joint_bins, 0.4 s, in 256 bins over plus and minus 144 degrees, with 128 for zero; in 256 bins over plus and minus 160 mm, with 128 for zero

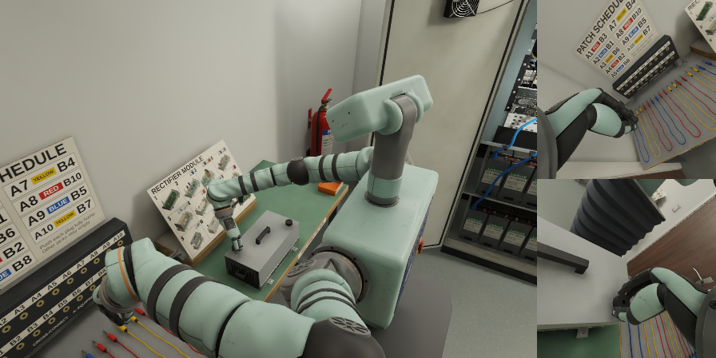R joints 66 17 -66 46 139 -109 -76, 458 -46 122, 1 0 -100, -83 56 -1, 19, tips 13 23 104, 20 54 105, 6 56 105. L joints 49 145 -47 129 131 -50 35, 300 442 462, 0 0 -100, -99 -17 0, 0, tips 13 -35 104, 20 -41 105, 5 -41 105. Torso joints 414. Base. Camera -121 598 995, 46 -68 -57, -85 -53 -4

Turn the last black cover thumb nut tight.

122 141 127 151 111 160 154 13 129 131 127 128 128 128 128 128 128 128 128 128 128 128 128 128 0 128 128 128 128 128 128 128 128 128 127 128 128 128
